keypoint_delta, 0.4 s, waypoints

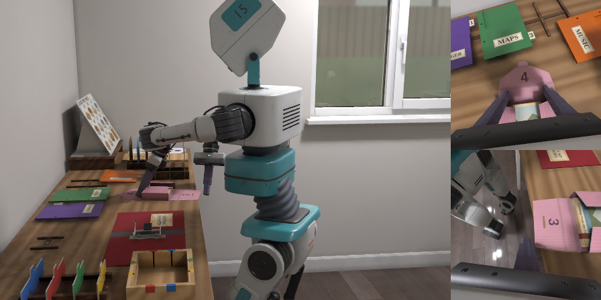R -79 606 1988, -9 90 -43, -98 0 21, 0. L -338 585 1947, -43 90 2, 6 0 100, 90. Base. Camera 602, 0 21 98, 100 0 0

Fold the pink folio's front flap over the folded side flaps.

R486496504500500500500500500 L501509500500500506500501497 B500500500
